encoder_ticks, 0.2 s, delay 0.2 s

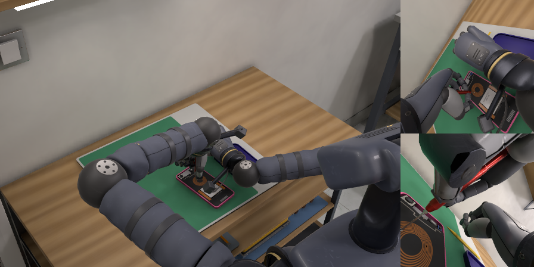R joints 68 15 -91 88 -20 -66 81, 681 37 835, 77 -5 -64, 62 31 73, 0, tips 35 65 102, 21 42 64, 5 40 64, -10 38 59, -22 38 55. L joints 104 33 -108 103 72 -71 71, 551 112 844, -19 8 -98, -98 4 19, 0, tips 18 -36 107, 19 -57 108, 6 -45 63, -11 -43 56, -22 -42 51. Torso joints 560. Base. Camera -283 470 1796, 69 -31 -66, -39 -92 2
2816,2218,1010,3046,1815,1301,2972,0,35,65,102,21,42,64,5,40,64,-10,38,59,-22,38,55,3228,2418,815,3218,2872,1241,2854,0,18,-36,107,19,-57,108,6,-45,63,-11,-43,56,-22,-42,51,560,0,0,2048

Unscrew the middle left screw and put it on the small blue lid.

2817,2218,1010,3045,1816,1301,2971,0,34,65,102,21,42,65,5,40,64,-10,38,59,-22,37,55,3234,2381,804,3199,2883,1171,3022,0,19,-44,103,20,-52,105,6,-45,63,-11,-43,55,-21,-42,51,560,0,0,2048
